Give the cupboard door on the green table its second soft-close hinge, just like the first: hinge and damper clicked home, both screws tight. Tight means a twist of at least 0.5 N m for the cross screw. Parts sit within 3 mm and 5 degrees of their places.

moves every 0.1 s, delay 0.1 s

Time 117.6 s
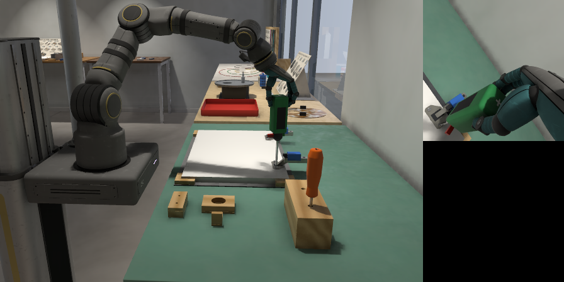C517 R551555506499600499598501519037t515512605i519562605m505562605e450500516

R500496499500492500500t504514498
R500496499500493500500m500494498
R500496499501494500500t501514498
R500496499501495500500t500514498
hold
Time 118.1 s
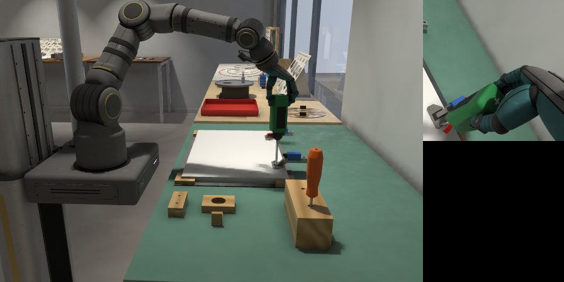C517 R551554506499600499596501529037t518512605i519562606m504561605e451498513

Rt498513498i500492499m500495499
hold
Rt497513498
hold
hold
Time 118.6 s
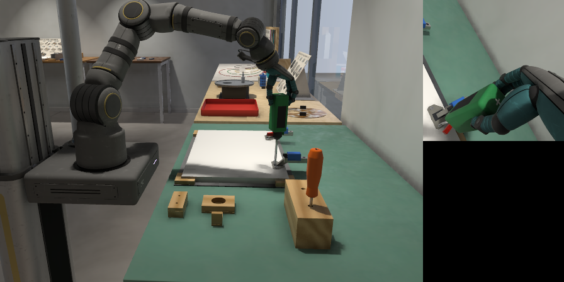C517 R551554506499600500595501531037t516512605i519562606m504562606e452498513

R500489499t499521496i499489498m500491497
R500477498t499529492i499485496m500487495
R500463494t500530492e498494492
R500457485i499484496m500486495
R501464467500504500500t501530491
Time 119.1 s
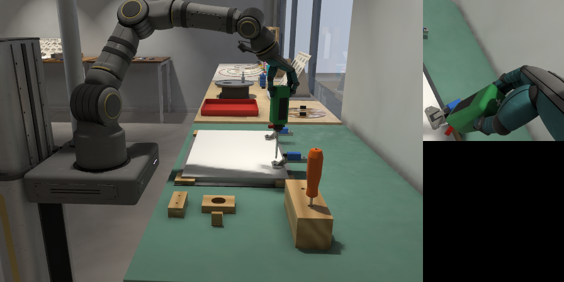C517 R551546506499600500595501531036t513513605i520561606m505562605e451497512

R503476448500508500500
R504488436500511500500
R505494431500513500500
R504497430500513500500
R504498430500513500500
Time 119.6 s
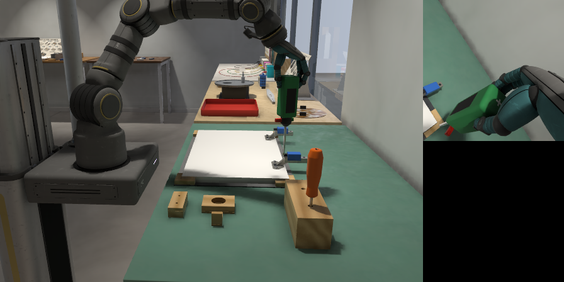C517 R553538483499600500598501518036t512513605i520561606m505562605e455495505

R504497431500513500500
R504497432500512500500
R504498437499511500500
R503499444499510500500
R503502457500508500500
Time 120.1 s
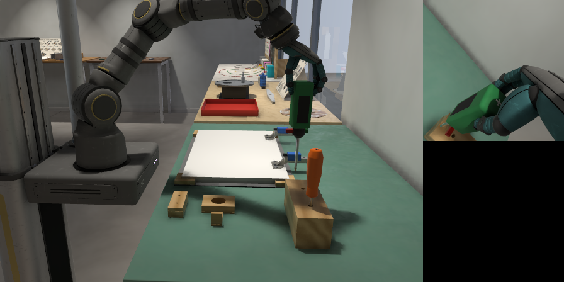C517 R555537452499600500600501499036t512513605i520561606m505562605e466499495

R502505469500505500500
R501509481500503500500
R500511489
hold
R500504498
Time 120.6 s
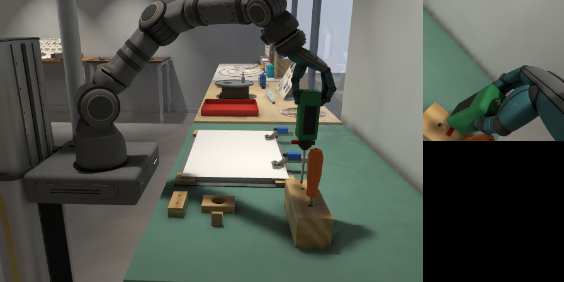C517 R555541444498600500600502494036t512513604i520561606m505562605e470500492

R500500499
hold
hold
R500503500500503499500
R501507501499506498500
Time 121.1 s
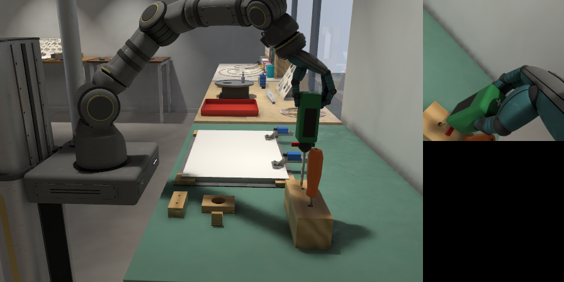C517 R555541444499600500600501494036t512513604i520561606m505562605e470501492

R501509501t503530492m500485495
R500511500
R500515499
R500520499
R500525500
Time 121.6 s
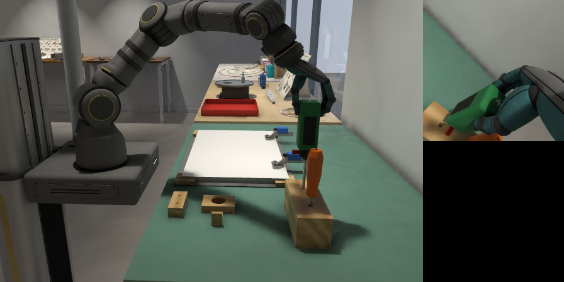C517 R556547444500600499599500488036t512513605i520561606m505562605e469501495

R499528500
R499527500
R500522499
R500514499
hold
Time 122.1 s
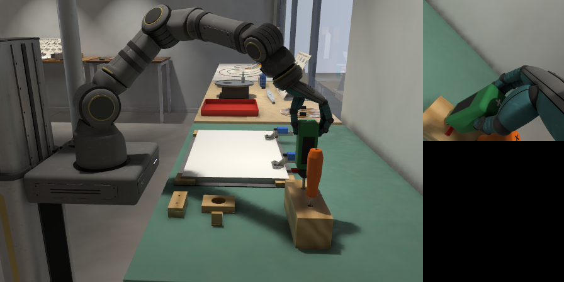C517 R556558444500600499599500489036t512513605i520561606m505562605e471502495

hold
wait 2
R500499500t502516498i499492499m499492498
Rt499500500i500499500m500499500
Rt500499500i500501500m500501500
Rt500499500i500502500m500502500
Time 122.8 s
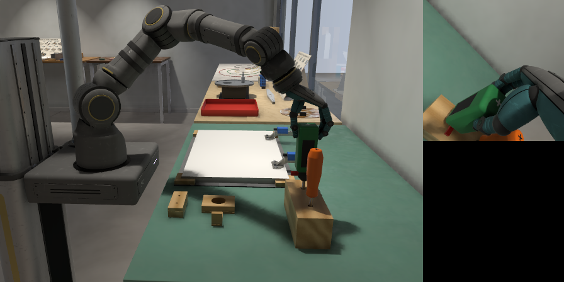C517 R556559444500600499599500488038t512511605i520561606m505562606e471503496

Rt500499500i500503500m500503500
Rt500498500i500503500m500503500
Rt500495499i500508499m500507499
Rt500491499i500512499m500512499
Rt501491500i500512500m500512500
Ri500508500
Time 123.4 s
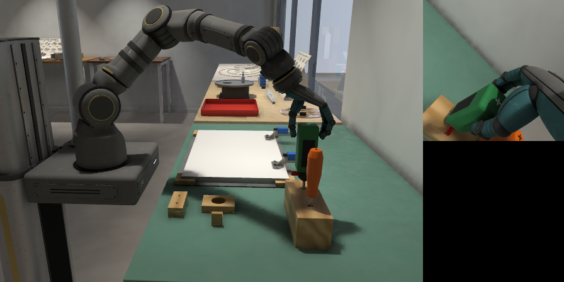C517 R556559444500600499599500489052t512506604i520571605m505571605e471503496

hold
hold
Rt500501500
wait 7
R500495500
R500487500
R498476500
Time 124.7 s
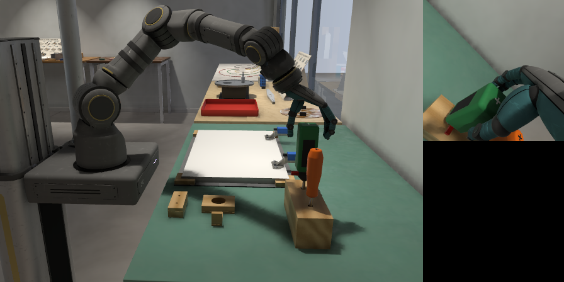C517 R556559444500600499599500488066t513500605i520578605m505579605e471503496

R495466499
R484463500500500496500
R466468501499499490500e453468502
R451477503499498485500e431460499
R443487503499497484500e428466502
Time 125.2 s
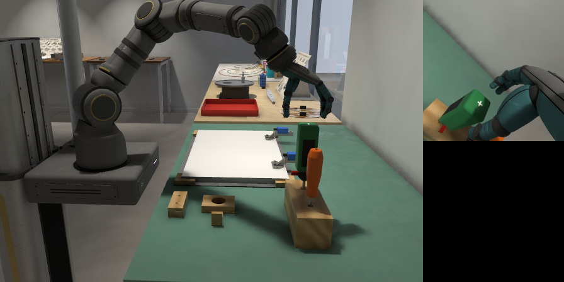C517 R549545444508600498599492489066t513500605i520579605m505579605e457493496

R444495503500497485500e443483515
R449497503500498487500e461497527
R456495503499498487500
R465493502499498489500
R475494501499499492500
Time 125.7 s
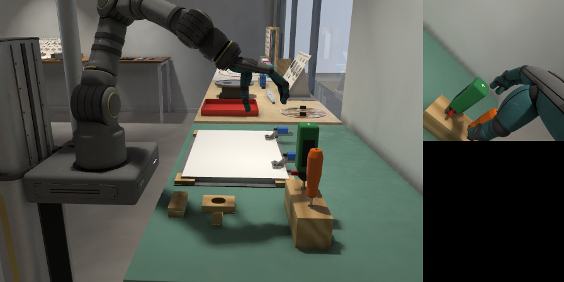C517 R528542446529596498595471493066t513500605i520579605m505579605e439490505

R486496500
hold
hold
hold
hold
